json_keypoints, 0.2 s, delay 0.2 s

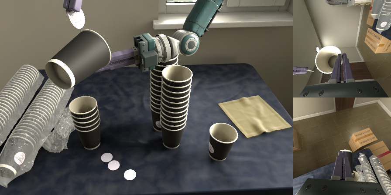R 400 19 1308, 52 -27 -81, -44 -90 1, 0. L 327 29 1146, 36 -93 -4, -5 3 -100, 5. Camera 809 120 1433, -78 3 -63, 5 100 -1
{"right": {"points": [337.4, 50.5, 1405.1, 404.8, 27.6, 1308.0, 395.9, 9.7, 1308.1]}, "left": {"points": [284.0, 141.0, 1151.2, 326.1, 29.3, 1133.7, 327.2, 28.6, 1158.4]}}

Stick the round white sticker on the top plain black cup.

{"right": {"points": [333.3, 53.8, 1406.0, 400.1, 28.8, 1308.9, 390.6, 11.2, 1309.0]}, "left": {"points": [309.8, 145.3, 1148.7, 351.7, 32.4, 1147.0, 349.8, 33.1, 1166.9]}}
